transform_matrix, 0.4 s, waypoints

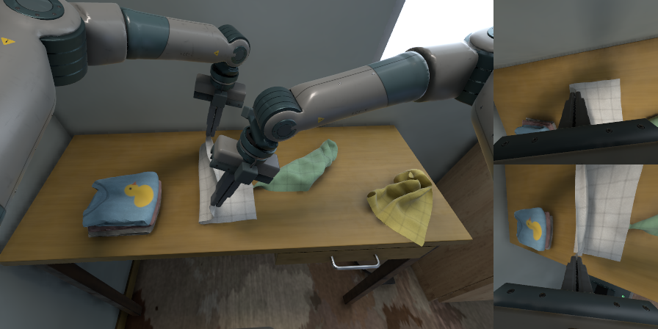R 443 49 943, -5 47 -88, -1 -88 -47, 2. L 694 76 933, -1 28 -96, -1 -96 -28, 2. Base. Head -3 49. Camera 135 -4 1418, 65 -3 -76, -5 -100 0
right matrix: 0.999 -0.012 -0.048 0.443 0.012 -0.885 0.466 0.049 -0.048 -0.466 -0.883 0.943; gripper: 0.002
left matrix: 1.000 -0.006 -0.006 0.694 -0.004 -0.960 0.280 0.076 -0.008 -0.280 -0.960 0.933; gripper: 0.002
base: 0.000 0.000 0.000
head: -0.050 0.851

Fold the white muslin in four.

right matrix: 0.997 -0.031 -0.075 0.444 0.023 -0.781 0.624 0.007 -0.078 -0.624 -0.778 0.910; gripper: 0.000
left matrix: 1.000 -0.004 -0.004 0.694 -0.002 -0.914 0.405 0.031 -0.005 -0.405 -0.914 0.909; gripper: 0.005
